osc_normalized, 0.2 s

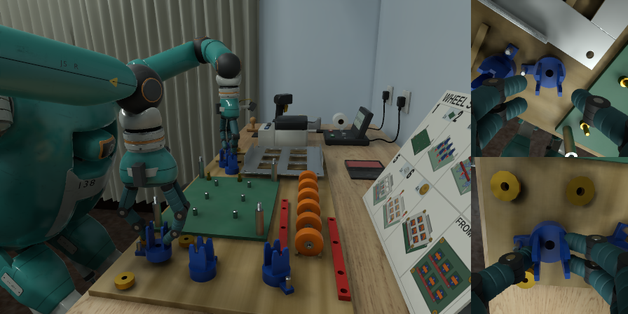R 430 -244 820, 0 0 -100, 99 15 0, 23, tips 0 -19 144, 12 21 146, -12 21 146. L 448 216 847, -1 0 -100, 49 -87 -1, 40, tips 0 29 145, 12 -28 146, -12 -28 146. Base. Camera 669 -655 1083, -22 93 -29, 97 22 -4

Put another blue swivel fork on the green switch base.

[0.083, 0.126, 0.162, -0.001, -0.001, -0.029, 0.88, 0.000, -0.005, 0.007, 0.000, 0.000, 0.000, 0.000, 0.000, 0.000, 0.000, 0.000, 0.000, 0.000, 0.000, 0.000, 0.36, 0.000, 0.000, 0.000, 0.000, 0.000, 0.000, 0.000, 0.000, 0.000, 0.000, 0.000, 0.000]
